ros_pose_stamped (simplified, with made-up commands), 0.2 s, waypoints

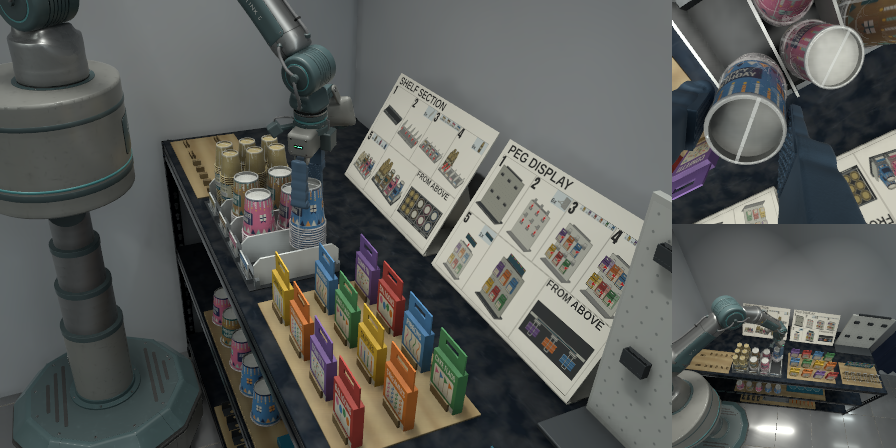R 482 -449 160, 7 8 -99, 69 72 10, 57. Base. Camera 80 -1509 746, 34 79 -51, 92 -38 2
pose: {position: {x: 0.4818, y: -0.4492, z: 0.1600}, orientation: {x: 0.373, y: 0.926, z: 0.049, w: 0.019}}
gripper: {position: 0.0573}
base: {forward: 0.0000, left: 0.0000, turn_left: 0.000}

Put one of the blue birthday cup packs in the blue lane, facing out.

pose: {position: {x: 0.4820, y: -0.4493, z: 0.1380}, orientation: {x: 0.377, y: 0.924, z: 0.054, w: 0.021}}
gripper: {position: 0.0558}
